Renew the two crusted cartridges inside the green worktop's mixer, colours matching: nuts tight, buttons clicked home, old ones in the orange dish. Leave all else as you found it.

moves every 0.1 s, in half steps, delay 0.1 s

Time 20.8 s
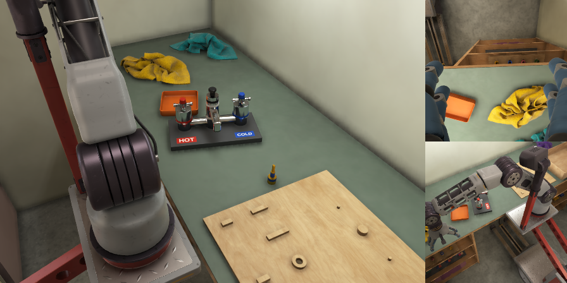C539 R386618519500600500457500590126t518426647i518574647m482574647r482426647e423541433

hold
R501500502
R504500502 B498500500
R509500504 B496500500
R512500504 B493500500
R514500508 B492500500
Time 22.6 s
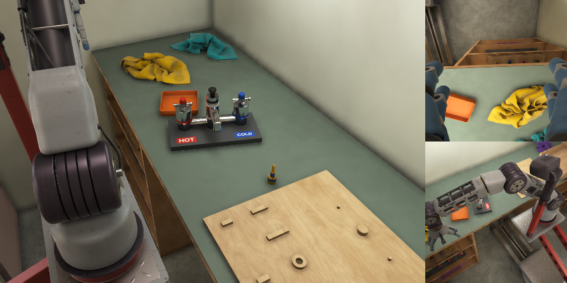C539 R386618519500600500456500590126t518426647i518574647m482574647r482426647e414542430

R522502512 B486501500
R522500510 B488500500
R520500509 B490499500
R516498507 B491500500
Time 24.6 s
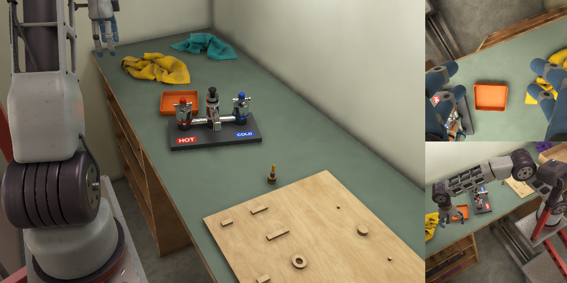C539 R416619509499600500490500600087t518446647i518549647m482549647r482451647e424532418

R570504468500526500500t500508500i500489500m500489500r500511500
R569504467500526500500t500508500i500489500m500489500r500511500
R568506465500526500500t500508500i500488500m500488500r500512500
R567506463499526498500t500509500i500488500m500488500r500512500
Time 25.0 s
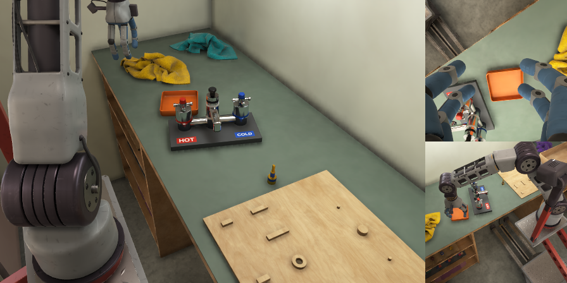C539 R431620502500600500509500600064t518456647i518536647m482536647r482464647e430528412

R567506461499524498500t500509500i500493500m500493500r500507500
R565504460500524500500t500510499i500494499m500494499r500506499
R565506460500526500500t500511500i500496500m500496500r500504500
R564506458500526500500t500511500i500497500m500497500r500503500
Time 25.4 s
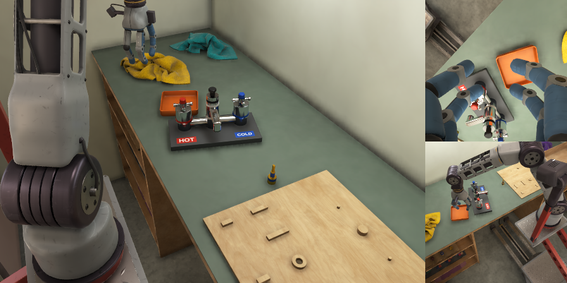C539 R445621494500600500527500596042t518467647i518525647m482525647r482475647e435524406

R562508457499526498500t500510498i500483495m500483495r500517495
R561506455499526498500t500501500i500499500m500499500r500501500
R561508455500526500500t500501500i500500499m500500499r500499500
R560506453500526500500t500499501i500507502m500507502r500493502
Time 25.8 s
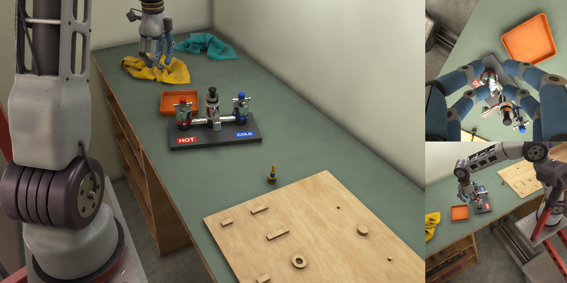C539 R458623485500600500545500589020t518479646i518515645m482515645r482485645e440521401

R559506454499526498500
R558508452499524498500
R555508452500524500500
R544506461500520500500
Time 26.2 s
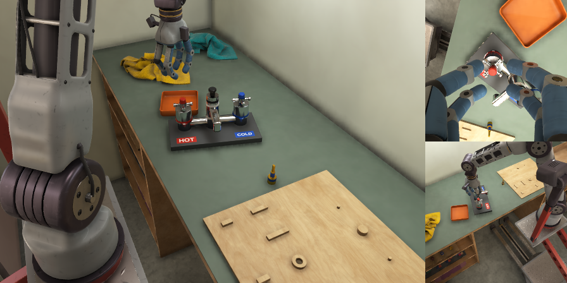C539 R471624475500600500561500579027t518478647i518521646m482521646r482479647e444519395

R531504474500514500500
R515502486
hold
hold
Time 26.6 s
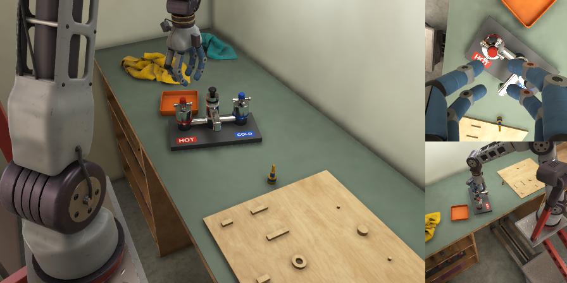C539 R478625469499600500569500572027t518478647i518521647m482521647r482479647e446517392

hold
hold
R499504498
R499514494
R497540492
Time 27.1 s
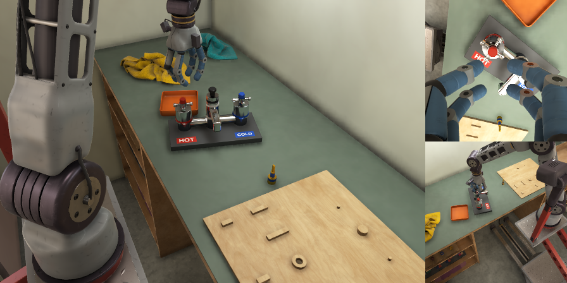C539 R478625469500600500569500572027t518478647i518521647m482521647r482479647e446517392

R496564493
R497562495
R499544498
R500520500
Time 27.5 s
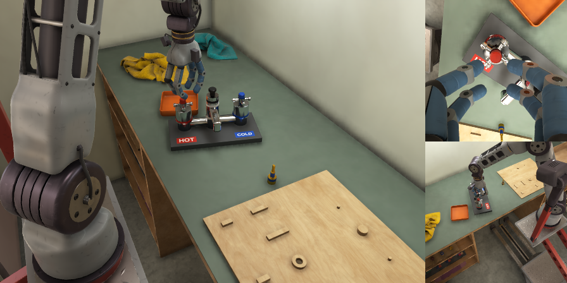C539 R477637467500600500569500572027t518478647i518521647m482521647r482479647e448520396

R500508500
hold
hold
R500516500
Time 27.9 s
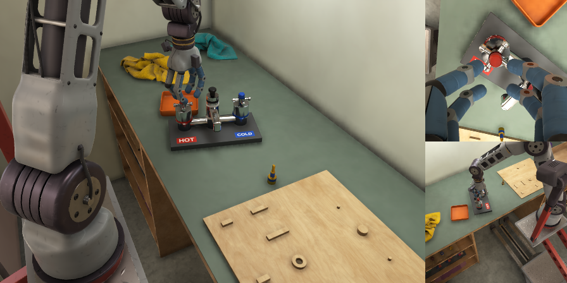C539 R477639467500600500569500572027t518478647i518521647m482521647r482479647e448520397

R500532500t500502500i500498500m500498500r500502500
R500532500t500505500i500495500m500495500r500505500
R500520500t500505500
Rt500505500i500495500m500495500r500505500
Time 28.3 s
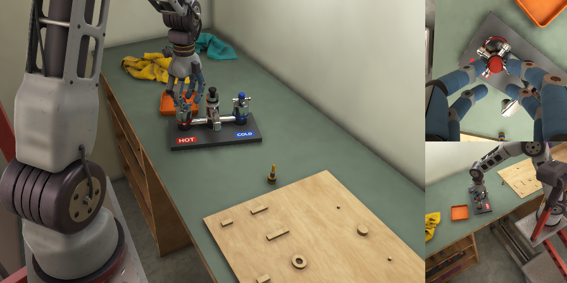C539 R477644467500600500569500572021t518481647i518519647m482519647r482481647e449522399

Rt500505499i500493498m500493498r500507498
Rt500516493i500477490m500477490r500523490
R500500500t500530482i500459472m500460473r500540473
Rt500540470i500448454m500454458r500546458
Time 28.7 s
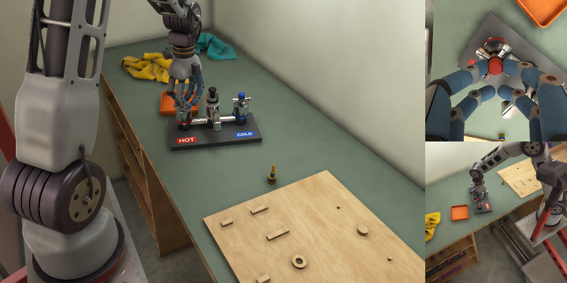C539 R477645467500600500569500572013t519485646i518514646m482506642r482494642e450522400

Rt500539471i500449455m500459462r500541462
R500496500500500500500t500539472i500449455m500458463r500542463
hold
Rt500538473i500448455
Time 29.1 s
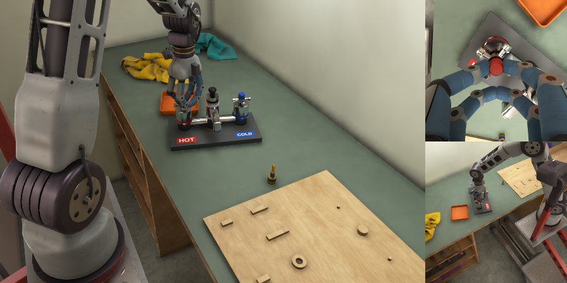C539 R477645467500600500569500572010t519487644i518514645m482504641r482496641e450522400

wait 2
R500494500
R500488500
R500484500
R500484500
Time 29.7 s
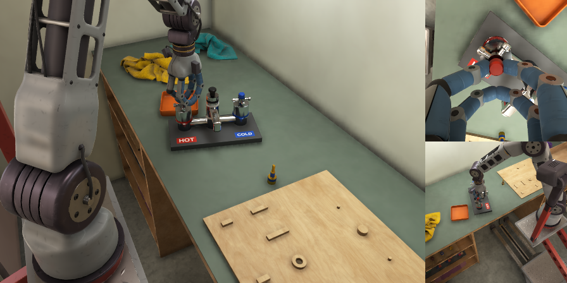C539 R477643467500600500569500572010t519487644i518514645m482504641r482496641e449522399

R500486500
R500488500
R500492500
hold
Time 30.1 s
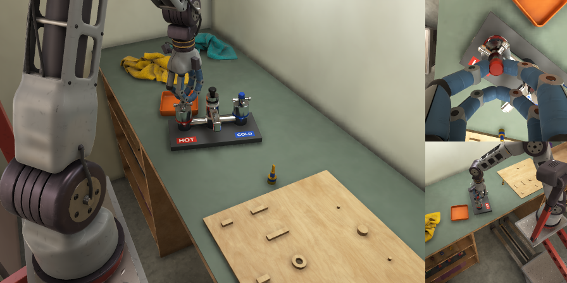C539 R477640467500600500569500572010t519487644i518514645m482504641r482496641e449521398

hold
hold
R503484493t500533479i500452463m500463470r500537470
R510474482t500528484i500458471m500469478r500531478
R525484456t500523489i500464479m500475485r500525485
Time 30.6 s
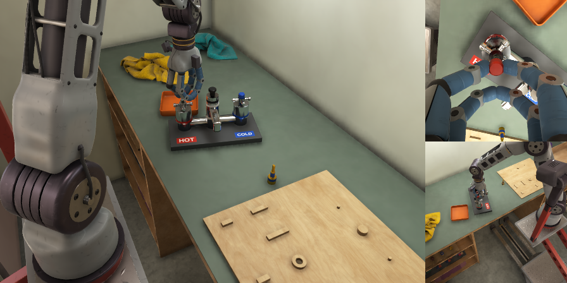C539 R478637466500600500569500572010t519487645i518514645m482505642r482495642e448519395

R539508431t500519491i501470484m500481489r500520489
R548522414t500517492i501473486m500483491r500517491
R550530410t500516493i501475488m500485492r500515492
R550534410t500515494i501477489m500487493r500513493
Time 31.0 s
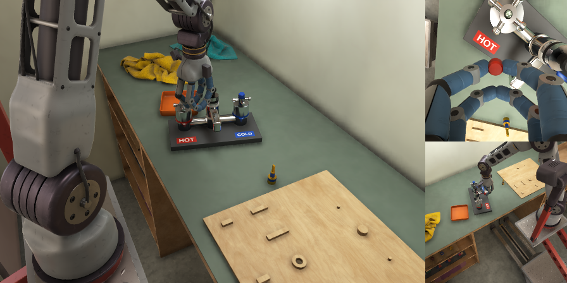C539 R486640452500600500569500572011t519486645i518513645m482505642r482495643e450517389

R549542413i501478490m500488494r500512494
R544558423t500514494i501480491
R534576437i501480491m500489495r500511495
R521590459i501481492
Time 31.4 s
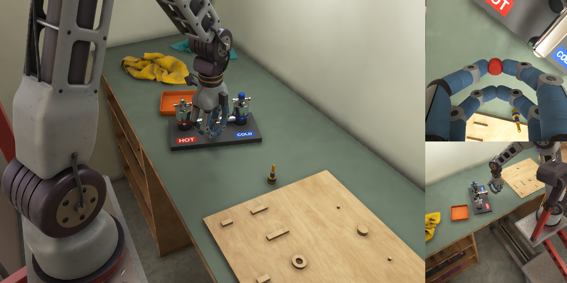C539 R496650434500600500569500572012t519485646i518513645m482505643r482495643e456517384

R512596478t500514495i501481492m500490495r500510495
R506584491i501481492
R500564496i501481492
R499540498i501481492
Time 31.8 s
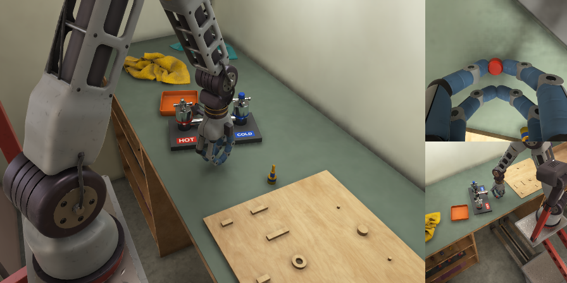C539 R498669430500600500569500572012t519485646i518514646m482506643r482494643e466524393

R500522500i501481492
R501508502
hold
hold
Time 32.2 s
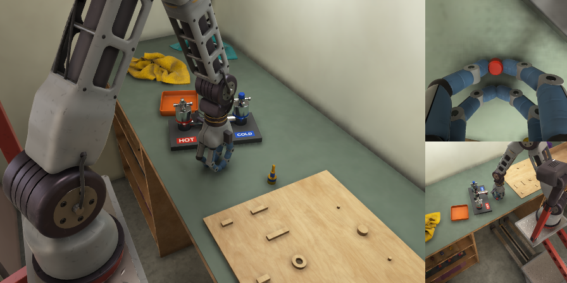C539 R498673430500600500569500572012t519486646i518514646m482506643r482494643e469527396

hold
R500500500t500507498i501490497m500495498r500505498
R500498500t501500500i500499500m500499500r500501500
Rt500499500i500501500m500501500r500499500
hold
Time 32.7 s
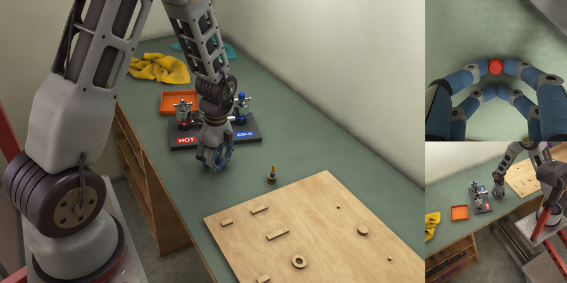C539 R498673430500600500569500572015t519484647i518515647m482507644r482493644e469527396

Rt500500499i500500499m500501499r500499499
Rt500499500i500500499m500501500r500499500
Rt500495499i500504499m500505500r500495500
Rt499493500i500508500m500510502r500490502
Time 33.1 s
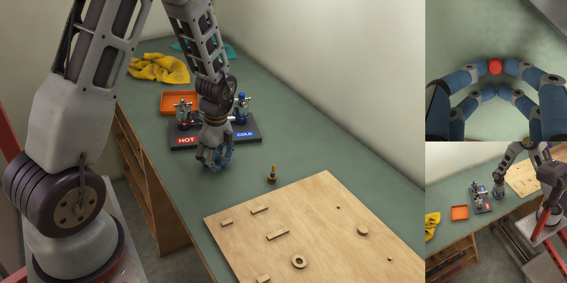C539 R498673430500600500569500572017t519483647i518516646m482508643r482492643e469527396

Rt500495500i500506501m500511503r500489503
R500492500t500499501i500502501
R500476500t500499500i500501500m500507501r500493501
R499454503m500504501r500495501
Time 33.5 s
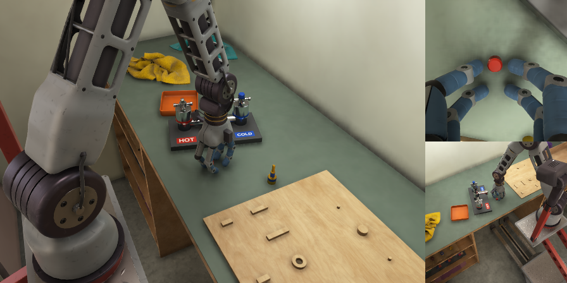C539 R498672430500600500569500572029t519478647i518522646m482519646r482481646e469526396

R497430507i500501500
R491414515m500502500
R481410530m500501500
R472418550
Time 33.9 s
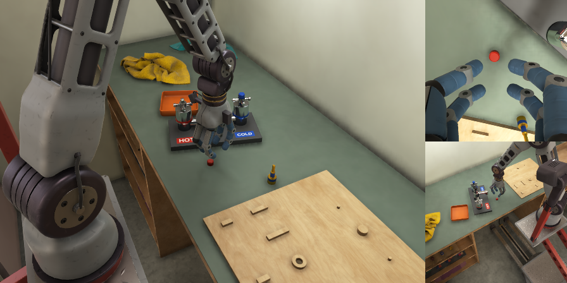C539 R497656432500600500569500572030t519477646i518523646m482522646r482477647e461520388

R466432566
R459444575
R456452581
R455454582
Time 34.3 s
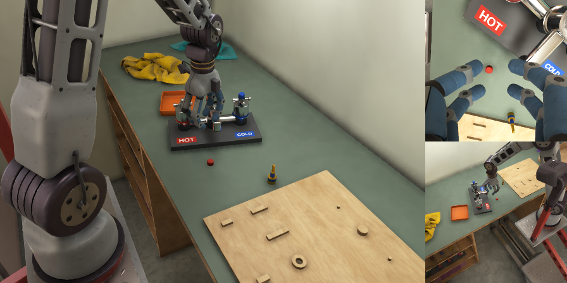C539 R489642446500600500569500572030t519476646i518523646m482523646r482477647e453517386

R453458583
R456474577
R464508567
R475532546
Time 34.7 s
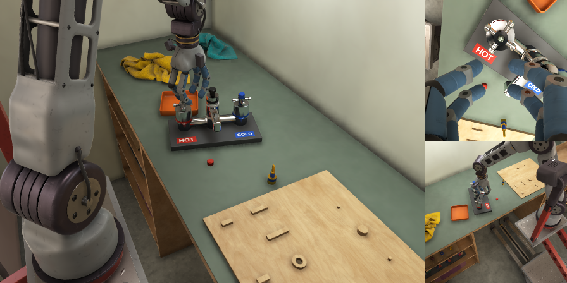C539 R479635463500600500569500572030t519476646i518523646m482523646r482477647e448518391

R488538522
R496528505
hold
R502504499
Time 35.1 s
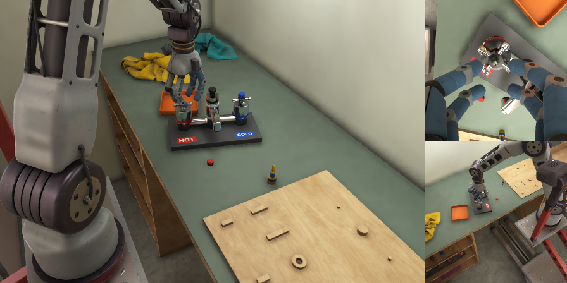C539 R477642467500600500569500572030t519476646i518523646m482523646r482477647e449521398

hold
hold
R500510500
R500520500
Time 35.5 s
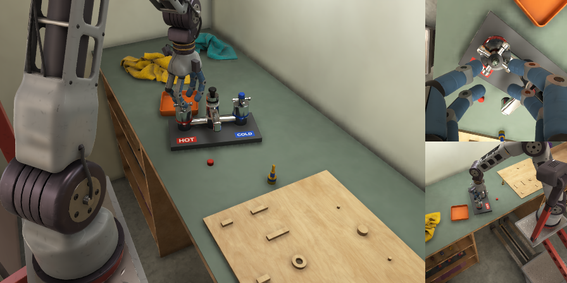C539 R477642467500600500569500572030t519476646i518523646m482523646r482477647e449521398

R502526499
R502524499t500501500i500499500m500499500r500502500
R500518500t500505500i500496500m500495500r500505500
R500510500r500505500
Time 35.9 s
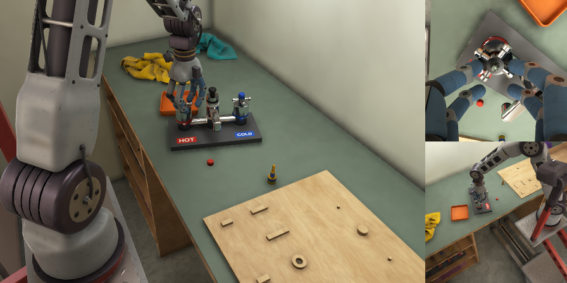C539 R477648467500600500569500572028t519478646i518522646m482521646r482479647e450523401

R499504498t500505500i500496500m500495500r500505500
R500502500t500505500i500496500m500496500r500504500
Rt500501500i500498500m500499500r500501500
Rt500513495i500481493m500482493r500519492
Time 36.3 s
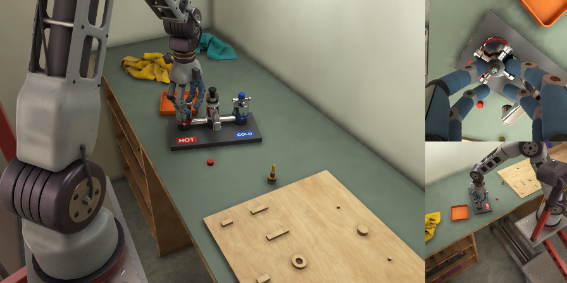C539 R477648467500600500569500572020t519482647i518519647m482517646r482484647e450523401

Rt500523489i500469484m500470484r500531483
Rt500530483i500461475m500463476r500537475
Ri500462475m500471480r500529480
Rt500532482i500459474m500469479r500531479
Rt500535478i500455468m500465473r500535474
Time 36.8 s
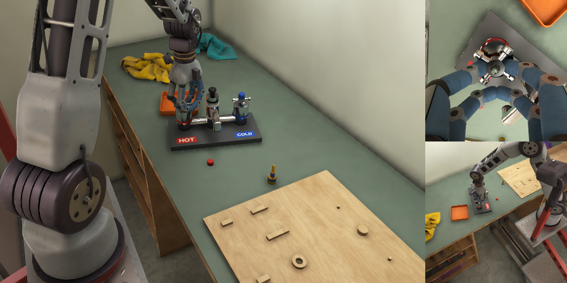C539 R477648467500600500569500572014t519485646i518515645m482505642r482496641e450523402

Rt500538475i500451463m500461468r500538469
Rt499541471i500448456m500458462r500541462
R500496500
R500492500r500541463
R502488499m500458463
R502486499
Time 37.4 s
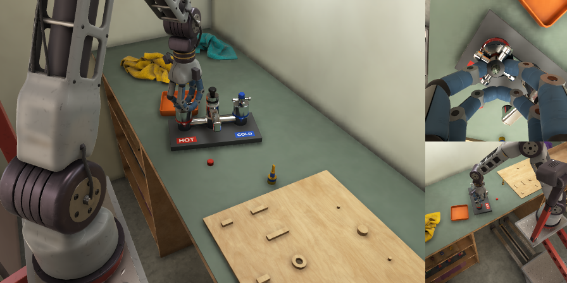C539 R477648467500600500569500572014t518485645i518515645m482505642r482496641e450523402

R502480499
R500476500
R500468500
R502464499
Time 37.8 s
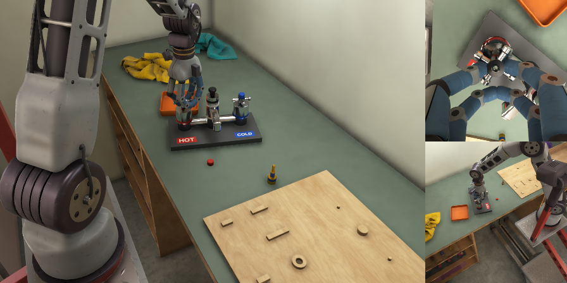C539 R477645467500600500569500572014t518485645i518515645m482505642r482496641e450522400

R502470499
R500482500
R500494500
R500500500
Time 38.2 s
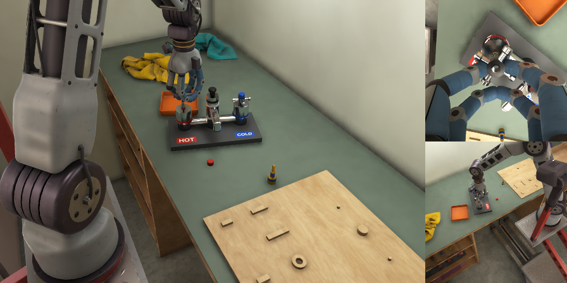C539 R477640467500600500569500572014t517485645i518515645m482505642r482496641e449520397

R500500500
R499486491
R501478478
R502500450
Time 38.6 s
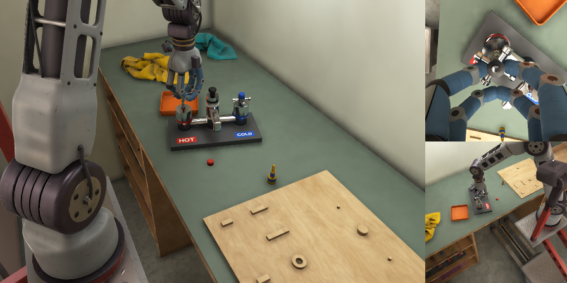C539 R477638466500600500569500572014t517485645i518515645m482505642r482496641e448520396

R502536423
R500556406
R499562404
R500560401
